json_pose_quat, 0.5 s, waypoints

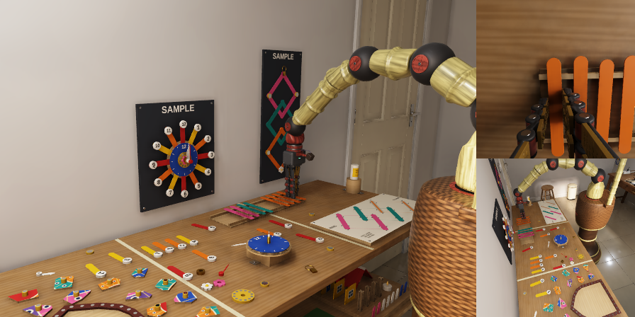R 793 -87 35, 0 -1 -100, -12 99 -1, 18. Base. Camera -344 1097 527, 77 -60 -21, -62 -79 1
{"arm": {"position": [0.793, -0.087, 0.035], "rotation": [0.001, -0.062, 0.998, -0.004], "gripper": 0.018}, "base": [0.000, 0.000, 0.000]}

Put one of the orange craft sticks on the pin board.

{"arm": {"position": [0.636, -0.182, 0.059], "rotation": [0.000, 0.196, 0.981, -0.001], "gripper": 0.016}}
